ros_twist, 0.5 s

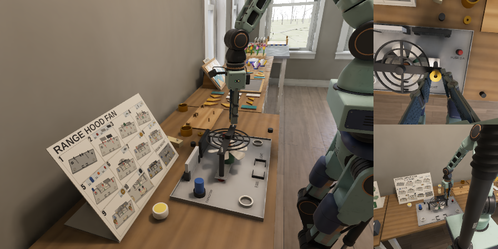R 420 38 166, 0 0 -100, 35 -94 0, 27. Base. Camera 269 857 535, 35 -83 -44, -93 -37 -5

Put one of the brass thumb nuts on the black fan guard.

twist: {linear: {x: 0.000, y: 0.000, z: -0.023}, angular: {x: 0.00, y: 0.00, z: 0.00}}
gripper: {position: 0.016}
cmd_vel: {linear: {x: 0.000, y: 0.000}, angular: {z: 0.000}}
